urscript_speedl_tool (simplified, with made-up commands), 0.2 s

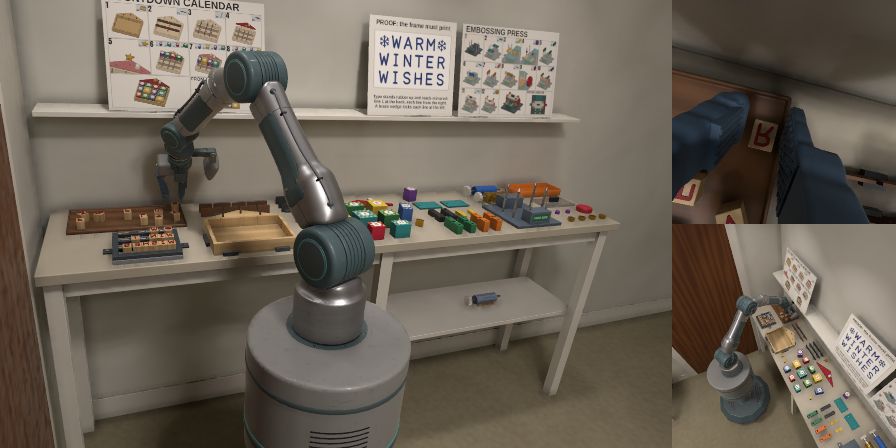R -429 550 1467, -17 87 47, 94 0 34, 27. Base. Camera 609, 3 38 92, 100 -9 0

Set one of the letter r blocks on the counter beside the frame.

speedl(in_tool([0.002, 0.002, 0.000, 0.00, 0.00, 0.00]), a=5)
rq_move(178)
set_base([0.000, 0.000, 0.00])
